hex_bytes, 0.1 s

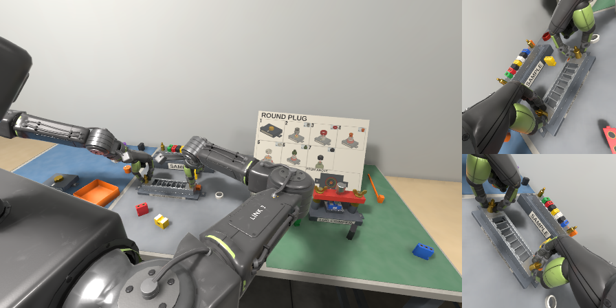R -135 517 639, 0 100 0, -26 0 97, 7, tips 14 35 124, 24 58 125, 6 56 124, -10 42 56, -22 41 51. L -311 518 660, 1 100 1, -59 1 -81, 7, tips 16 -34 124, 23 -55 125, 7 -57 125, -10 -41 56, -22 -41 51. Base. Camera 1463, 1 52 85, 100 -2 0

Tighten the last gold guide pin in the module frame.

8008008007FF80496EFFF8008008008008008008008008008008008008008008007F58087FF8037FC978FFF800800800800800800800800800800800800800800800800800800
